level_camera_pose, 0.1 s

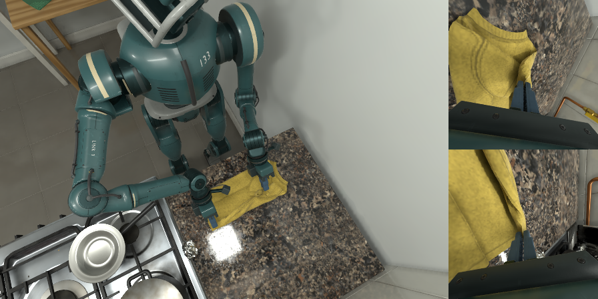R -22 950 70, 28 77 -58, 33 -64 -69, 4. L 166 927 199, 27 77 -58, 34 -64 -69, 3. Base. Camera 1124, 2 94 35, 100 -2 0
R494738267528577442533436431004 L542732300527577442534436431003 B500500500

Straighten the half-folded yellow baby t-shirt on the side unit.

R494738268529575441532434432005 L541735301528576441533435432000
